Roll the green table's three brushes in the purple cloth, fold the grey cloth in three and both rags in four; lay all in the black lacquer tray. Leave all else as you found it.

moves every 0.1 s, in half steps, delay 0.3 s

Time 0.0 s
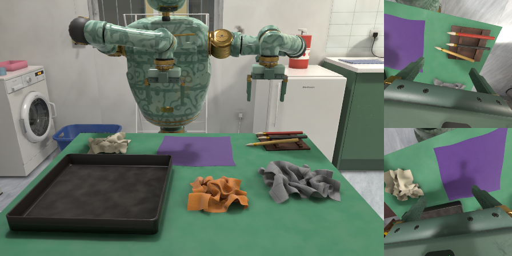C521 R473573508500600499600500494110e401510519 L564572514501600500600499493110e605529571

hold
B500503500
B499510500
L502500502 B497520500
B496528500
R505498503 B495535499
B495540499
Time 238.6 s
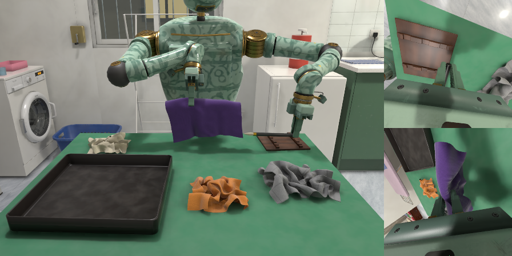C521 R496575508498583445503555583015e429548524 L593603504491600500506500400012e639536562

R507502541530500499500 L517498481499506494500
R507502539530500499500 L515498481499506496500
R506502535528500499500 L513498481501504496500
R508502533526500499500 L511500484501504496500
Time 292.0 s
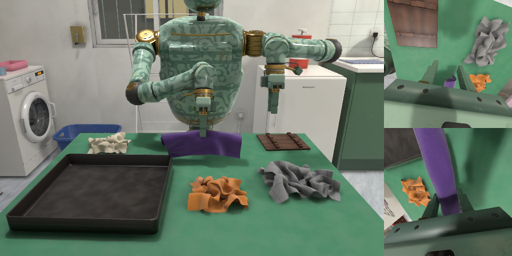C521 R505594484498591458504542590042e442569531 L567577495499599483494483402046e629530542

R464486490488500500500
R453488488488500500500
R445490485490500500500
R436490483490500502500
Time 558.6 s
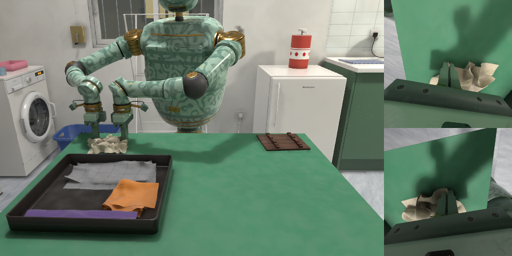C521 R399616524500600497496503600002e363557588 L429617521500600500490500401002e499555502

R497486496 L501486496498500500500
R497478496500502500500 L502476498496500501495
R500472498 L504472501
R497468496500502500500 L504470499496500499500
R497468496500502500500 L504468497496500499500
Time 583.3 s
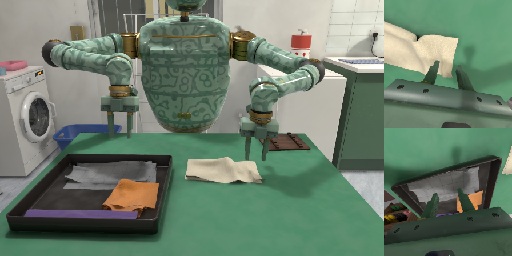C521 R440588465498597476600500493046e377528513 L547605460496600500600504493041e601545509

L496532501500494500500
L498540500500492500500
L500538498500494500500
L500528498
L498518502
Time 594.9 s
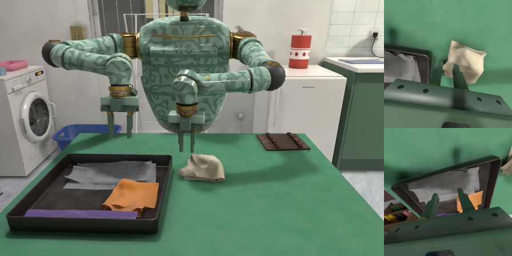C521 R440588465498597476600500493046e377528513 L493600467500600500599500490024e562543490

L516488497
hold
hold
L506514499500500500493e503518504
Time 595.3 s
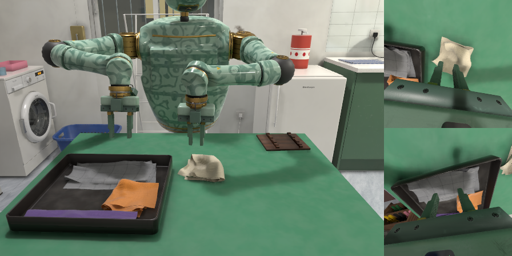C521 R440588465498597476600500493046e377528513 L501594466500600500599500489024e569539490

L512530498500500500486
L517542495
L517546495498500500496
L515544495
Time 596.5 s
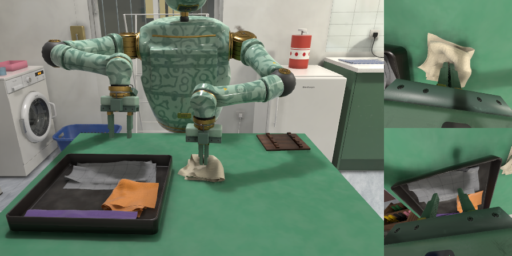C521 R440588465498597476600500493046e377528513 L506612464500600500599500489003e572551494

L500508500
L498504500
L494500501
L488498502
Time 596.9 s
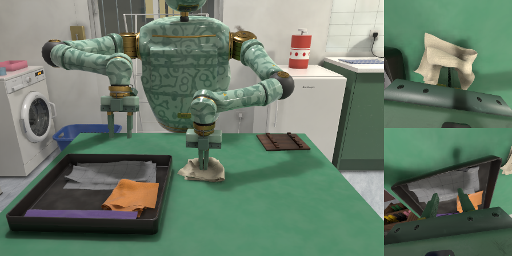C521 R440588465498597476600500493046e377528513 L506616464500600500599500489003e571554495

L482500503
L480500503
L482498503
L486500502
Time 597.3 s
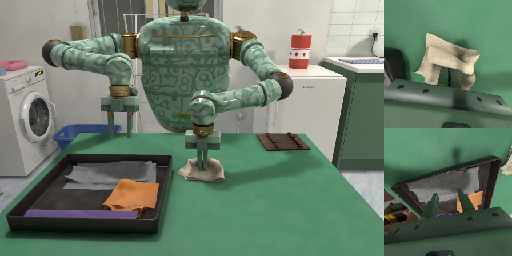C521 R440588465498597476600500493046e377528513 L505616464500600500599500489003e570554494

L490498504
L494486503
L496472503
L498464502
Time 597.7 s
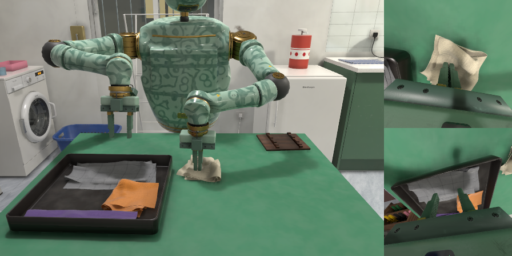C521 R440588465498597476600500493046e377528513 L501616464500600500599500489003e567554494

L500466502
L500478500
hold
L500498500
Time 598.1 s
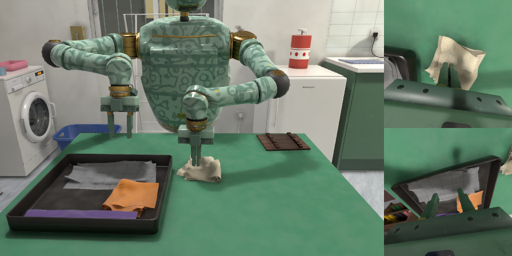C521 R440588465498597476600500493046e377528513 L500612465500600500599500489003e567551493

hold
R502498502 L502496502500500500505
R512496500 L513480504
R524494498 L528462507500498500504
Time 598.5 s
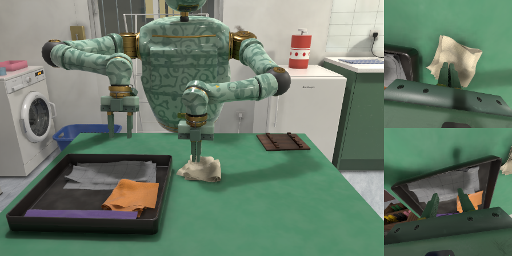C521 R440588465498597476600500493046e377528513 L500609465500600500599500489003e567549492

R534492498 L540448509
R540492499 L546442510502498500500
R544492498 L551438511502496500500e548464510
R546492498 L557436512502496498505e551464515
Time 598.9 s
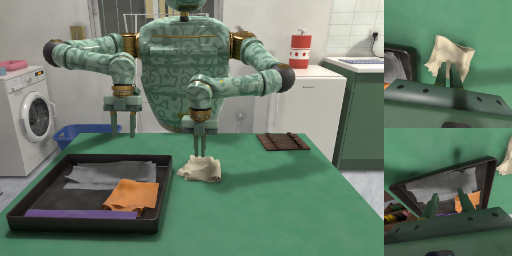C521 R443587465498597476600500493046e379527512 L504603466500600500600500490009e570547492

R550494497 L559442514
R552494497 L560450516500500500504
R556498496 L564462517
R562500497498500500500 L573466520502500500504
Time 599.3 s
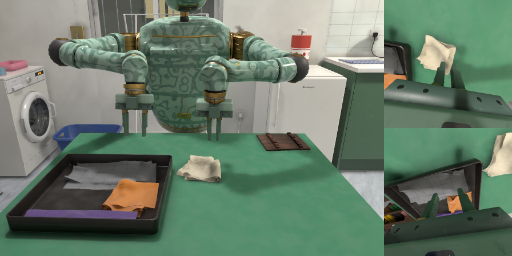C521 R453585464498597476600500493046e387526507 L516590468500600500600500492014e581539494

R568502496498502500500 L583470524
R574502495 L588474527502500498504
R577504497 L586476528
R579506496500502500500 L582478526500500500503
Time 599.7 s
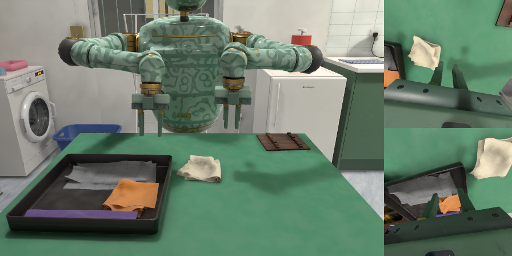C521 R466585463498597476600500493046e398525501 L531581472499600500600501492022e594532501

R576506495 L571482524
R574508495 L563486521
R572512495 L549486516
R571514498498502498500 L539488513502500498504
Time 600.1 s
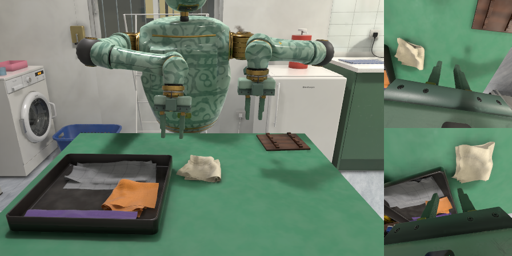C521 R484587462497597477600501491046e414525496 L549576477499600499600501492029e609529514

R571518498 L535490512
R569524498 L530492511
R560526498 L522492508
R553528499 L517494507
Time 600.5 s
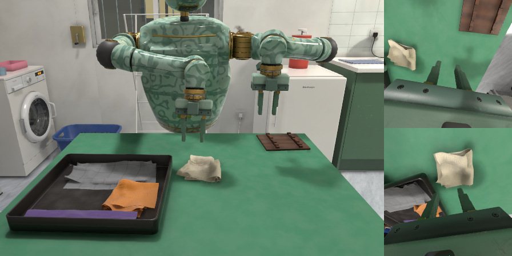C521 R500590461497597476599501490046e430527494 L559574481500600500600500492033e616527524

R538532497498502498500 L512498508
R528538499 L508498509
R520534499 L507498507
R516528499 L505500505
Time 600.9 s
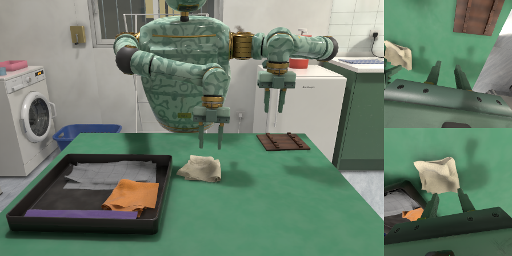C521 R513596461497597476599501490046e445531496 L564573482500600500600500492033e618527528

R508518501
hold
hold
hold
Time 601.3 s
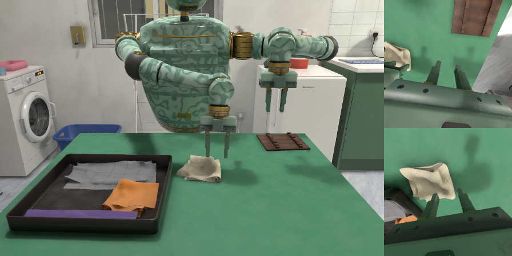C521 R517603460497597476599500489046e452537498 L566573484500600500600500492033e619527530

R500498500
hold
R500506500500498500500
R498522500500496500500
R498534500500496500500
R498536500500496500500
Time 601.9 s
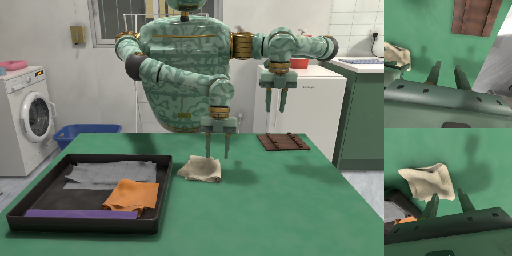C521 R517603460497597476599500489046e452537499 L566573484500600500600500492033e619527530

R498532502500496500500
R498524502
R500518500
R500514500
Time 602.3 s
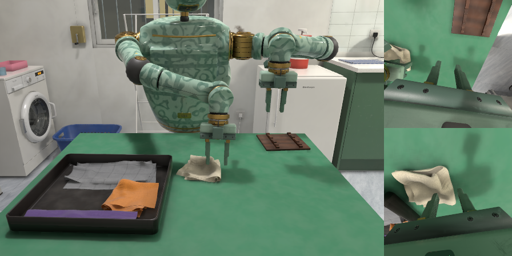C521 R517610460498597476600500492046e452541499 L566573484500600500600500492033e619527530

R500508502
R500506502
hold
hold
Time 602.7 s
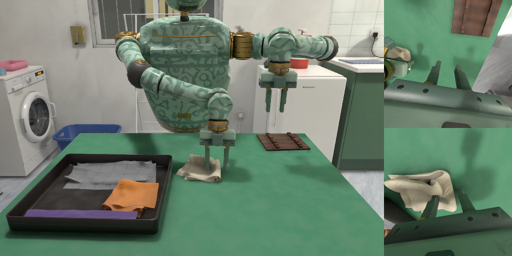C521 R517615460498597476600500493046e453544500 L566573484500600500600500492033e619527530

R500502500500500500495
R498502500
R498500502
hold
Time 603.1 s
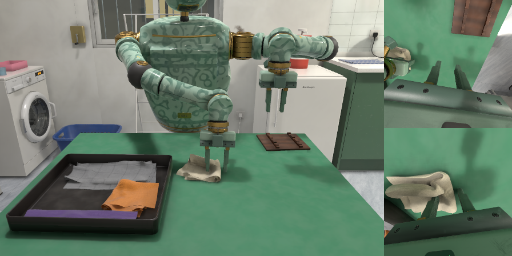C521 R517615460498597476600500493046e453545500 L566573484500600500600500492033e619527530

R498500500500500500495
hold
R496502501500500500494
R492502501
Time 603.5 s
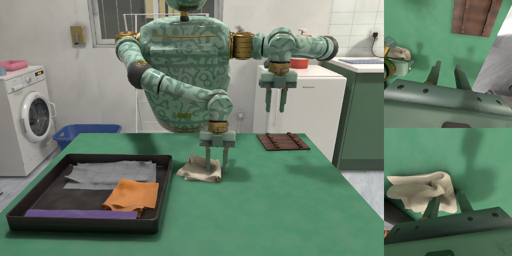C521 R517615460498597476600500493041e453545500 L566573484500600500600500492033e619527530

R492500501500500498494
R490500502
R490502502500500500494
R490502502
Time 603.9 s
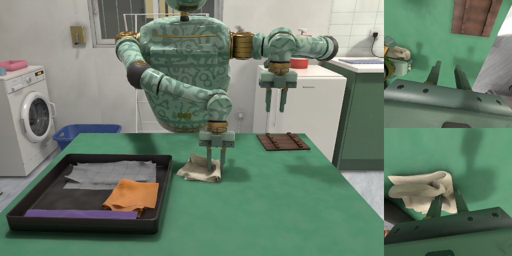C521 R516615460498597476600501493030e452545500 L566573484500600500600500492033e619527530

R490502500500500500494
R488502500
R488502500500500502495
R490502500
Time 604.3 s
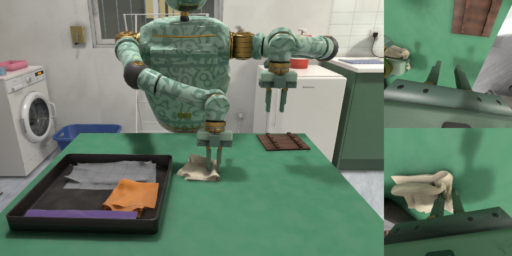C521 R514615461498597476600500493018e450545499 L566573484500600500600500492033e619527530

R492502501500500500497
R492502501
R492502501
R494500501
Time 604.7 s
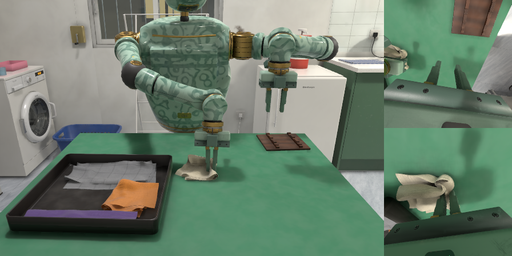C521 R512615460498597476600500493009e448544499 L566573484500600500600500492033e619527530

R494500499
hold
hold
hold
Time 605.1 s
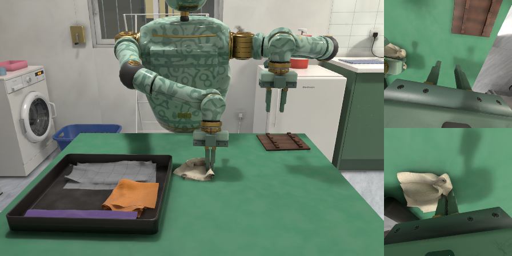C521 R512615461499597476600500493003e446544498 L566573484500600500600500492033e619527530

R496488501
R494474501
R492464501
R490460502
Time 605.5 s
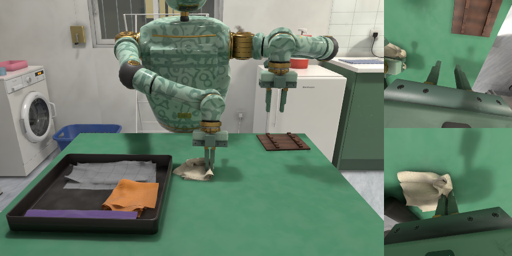C521 R511615461498597476600500493003e446544498 L566573484500600500600500492033e619527530

R490460502
R488460502
R484462501
R482462501
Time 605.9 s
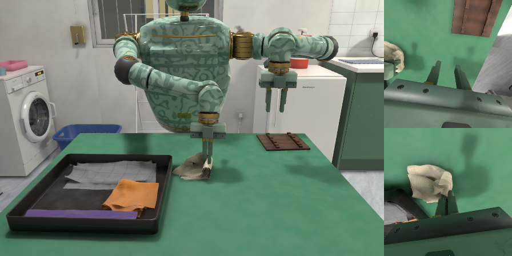C521 R509607461498597475600500493003e443540497 L566573484500600500600500492033e619527530

R484462503
R484460501
R484462501
R484460499
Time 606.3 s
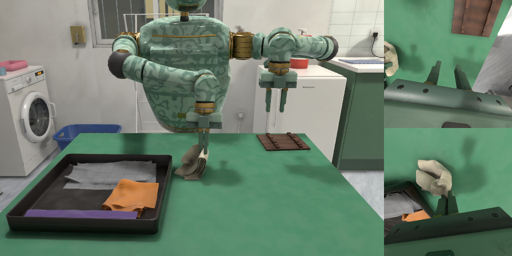C521 R506599461499597475600500493003e439535495 L566573484500600500600500492033e619527530

R484460499
R483460497
R483462497
R481464495
